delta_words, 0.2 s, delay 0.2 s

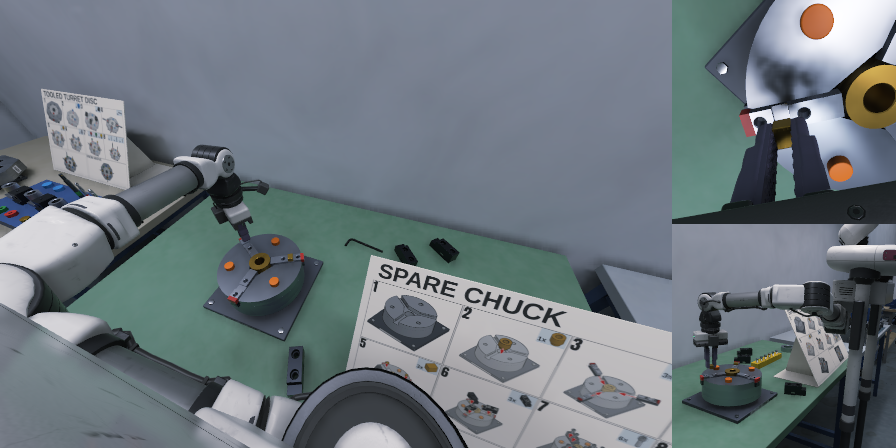R -258 458 430, 0 100 0, 64 0 -77, 13. Base. Camera 614, 0 70 72, 100 0 0

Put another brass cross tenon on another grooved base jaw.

R down 3 close 13
